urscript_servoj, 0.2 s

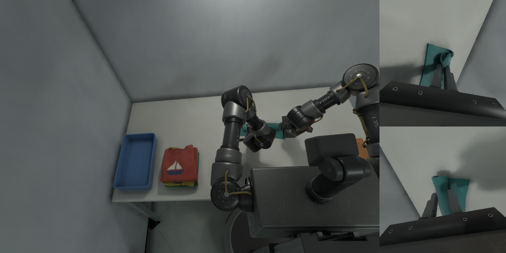R joints 112 2 -126 123 -62 -29 118, 505 -81 59, 53 4 -85, -85 1 -53, 26. L joints 103 -8 -137 124 -76 -56 139, 525 89 30, 77 -8 -63, 63 -2 78, 7. Torso joints 633. Base. Camera -127 278 1074, 55 13 -83, 1 -99 -14
servoj([1.9487, 0.0353, -2.1996, 2.1489, -1.0768, -0.5072, 2.0511]) # right
rq_move(195) # right
servoj([1.8006, -0.1399, -2.3982, 2.1602, -1.3208, -0.9824, 2.4204]) # left
rq_move(238) # left
set_torso([0.633])
set_base([0.000, 0.000, 0.0000])

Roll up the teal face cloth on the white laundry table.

servoj([1.9602, 0.1105, -2.1484, 2.0422, -1.0224, -0.2709, 1.8753]) # right
rq_move(193) # right
servoj([1.7997, -0.1383, -2.3970, 2.1577, -1.3169, -0.9811, 2.4135]) # left
